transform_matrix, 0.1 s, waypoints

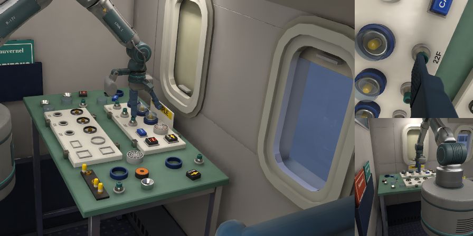R 626 -2 67, 0 -1 -100, -100 0 0, 90. Base. Camera -18 -1403 755, 47 78 -41, 88 -47 9
matrix: -0.004 -1.000 -0.002 0.626 -1.000 0.005 -0.009 -0.002 0.009 0.002 -1.000 0.067; gripper: 0.090
base: 0.000 0.000 0.000

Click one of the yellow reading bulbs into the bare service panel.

matrix: -0.113 -0.994 -0.007 0.580 -0.994 0.113 0.002 -0.042 -0.001 0.007 -1.000 0.067; gripper: 0.050
base: 0.000 0.000 -0.001
